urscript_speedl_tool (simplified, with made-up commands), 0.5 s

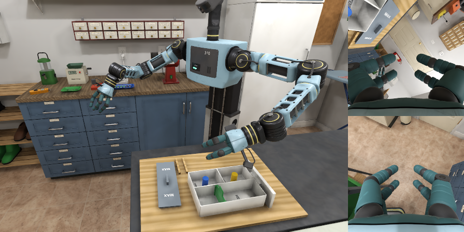R -403 427 951, -50 77 -40, -63 0 78, 30, tips 19 -23 131, 19 23 131, -19 24 131, -19 -23 131. L 87 378 502, -92 39 -5, -19 -57 -80, 34, tips 19 25 110, 19 -25 109, -19 -25 109, -19 25 110. Base. Camera 571, 0 45 89, 100 0 0

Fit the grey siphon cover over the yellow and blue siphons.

right: speedl(in_tool([0.000, 0.000, 0.000, 0.00, 0.00, 0.00]), a=5)
right: rq_move(187)
right: set_thumb([0.000, 0.000, 0.000])
right: set_index([0.000, 0.000, 0.000])
right: set_middle([0.000, 0.000, 0.000])
right: set_ring([0.000, 0.000, 0.000])
left: speedl(in_tool([0.030, -0.006, 0.118, 0.17, 0.25, 0.23]), a=5)
left: rq_move(176)
left: set_thumb([0.000, 0.000, 0.000])
left: set_index([0.000, 0.000, 0.000])
left: set_middle([0.000, 0.000, 0.000])
left: set_ring([0.000, 0.000, 0.000])
set_base([0.000, 0.000, 0.000])
